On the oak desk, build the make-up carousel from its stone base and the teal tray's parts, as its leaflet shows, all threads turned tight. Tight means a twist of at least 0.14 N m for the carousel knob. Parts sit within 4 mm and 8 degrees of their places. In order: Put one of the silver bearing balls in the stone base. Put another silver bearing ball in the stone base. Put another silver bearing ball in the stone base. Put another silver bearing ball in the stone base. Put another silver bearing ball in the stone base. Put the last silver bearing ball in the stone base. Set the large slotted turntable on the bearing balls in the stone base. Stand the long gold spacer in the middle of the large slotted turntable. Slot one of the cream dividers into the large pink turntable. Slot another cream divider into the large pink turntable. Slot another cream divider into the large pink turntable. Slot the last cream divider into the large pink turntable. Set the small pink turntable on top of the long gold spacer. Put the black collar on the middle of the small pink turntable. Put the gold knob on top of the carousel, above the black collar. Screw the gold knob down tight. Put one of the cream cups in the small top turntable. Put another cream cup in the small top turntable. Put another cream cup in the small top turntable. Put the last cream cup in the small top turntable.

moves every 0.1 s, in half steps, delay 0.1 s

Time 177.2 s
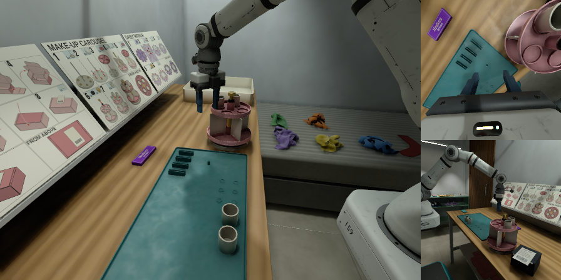C531 R499572420500600500581500559056e559475361

R501526391
R507528391
R511530393
R514532393
R519534393
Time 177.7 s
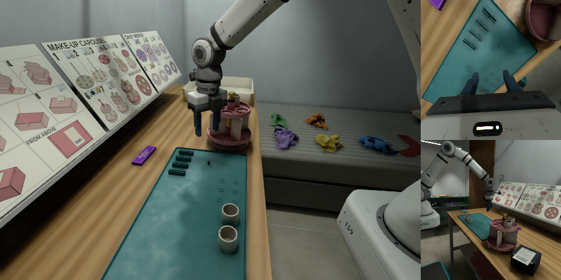C531 R500579391500600500581500559056e561467347

R525536396
R529538398
R532542401
R536546405
R538550411
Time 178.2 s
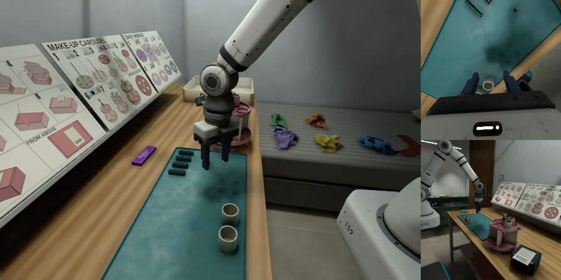C531 R507589364500600500581500559056e562462336

R538550425
R531550442
R522546464
R512536481
R505522493
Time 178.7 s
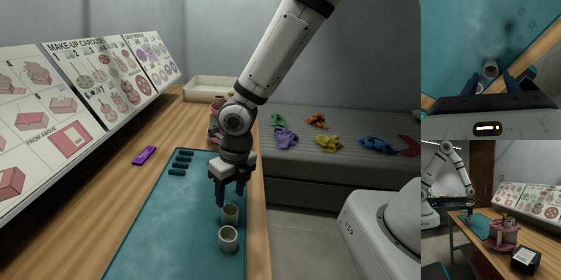C531 R516603346500600500581500559056e558463331

R503510497
hold
hold
hold
R499516501
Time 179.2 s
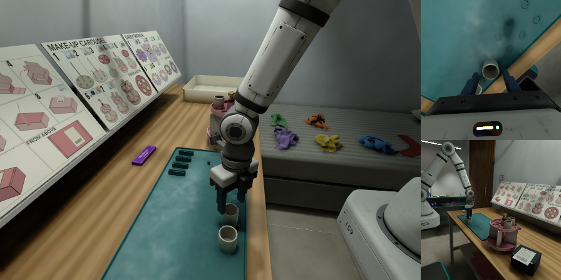C531 R516606345500600500581500559056e556465332

R499532501
R499536501
R500530500
R501524499
R500516500
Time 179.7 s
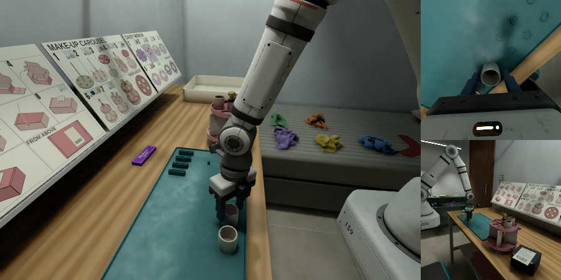C531 R516613345500600500581500559056e550469334

R500508500
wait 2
R500498500500500500460
R500498500500500500460
R500500500500500500460
R500500500500500500460
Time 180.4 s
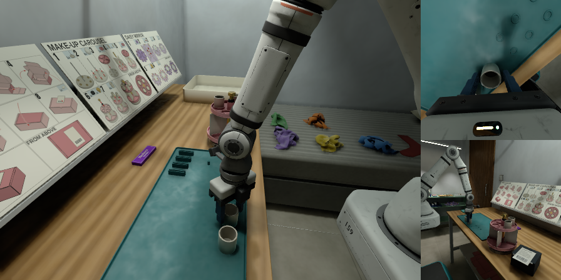C531 R516615345500600500581500559054e548470334

R500500500500500500460
R500500500500500500490
R500496500500500500490
R501476501500500500490
R502454509
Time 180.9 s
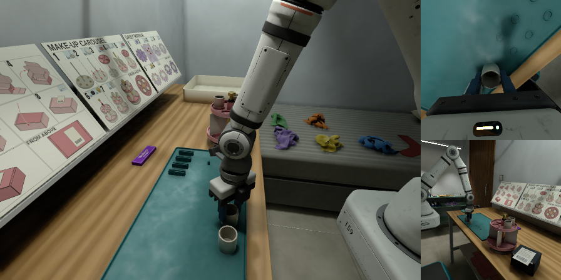C531 R516614345500600500581500559042e549470334

R507434531
R510426556
R515428576
R516436586
R517444593
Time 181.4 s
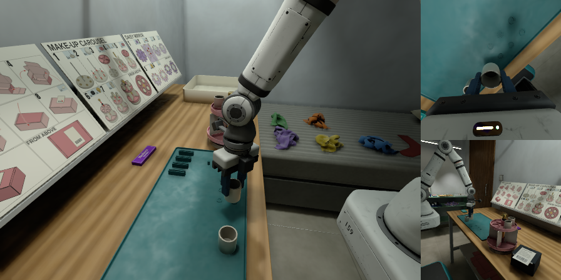C531 R518598356500600499581501559042e563461335

R518450597
R519454599
R519458601
R519460601
R519462601
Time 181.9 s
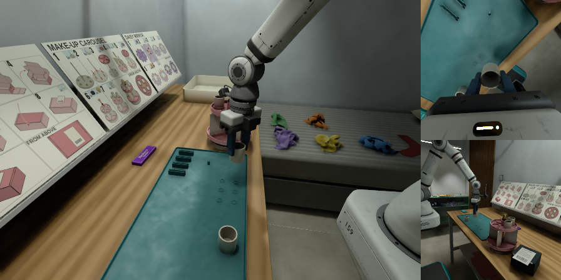C531 R523585381500600499581501559042e572459342

R521464603
R519466604
R519468604
R519470604
R520472606
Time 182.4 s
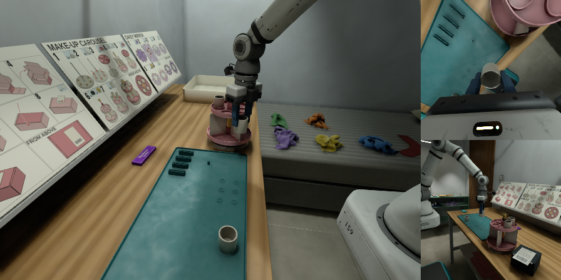C531 R527575409500600499581501559042e575462352

R520474606
R520478606
R521482603
R520490596
R516498586
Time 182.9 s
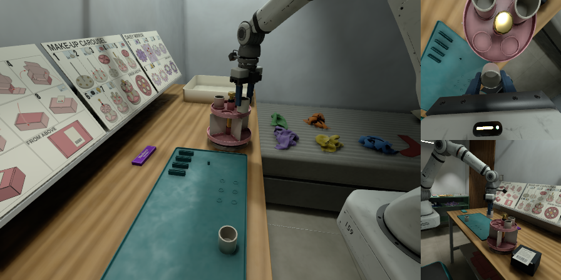C531 R532569437500600499581501559042e575470366

R512510567
R510520550
R506524527
R501522510
R499512501
